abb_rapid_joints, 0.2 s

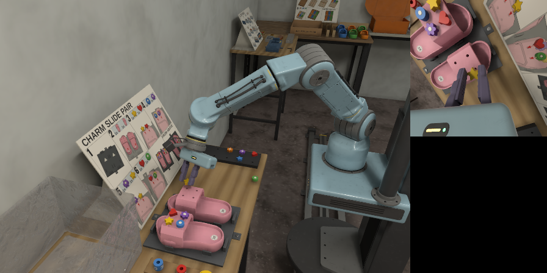R joints -56 45 -30 81 -108 -52 -57, 552 463 103, 16 49 -86, 95 -33 -1, 22. Torso joints 403. Base. Camera 272 1150 673, 26 -82 -50, -95 -30 0
MoveAbsJ [-55.8,44.8,-29.7,81.2,-108.2,-52.5,-56.8], vmax, fine, tool0;
g_MoveTo 21.5;
Set_torso [403.0];
Set_base [0.0,0.0,0.0];

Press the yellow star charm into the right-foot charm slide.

MoveAbsJ [-55.9,45.7,-29.6,81.0,-107.9,-51.6,-57.0], vmax, fine, tool0;
g_MoveTo 0.0;
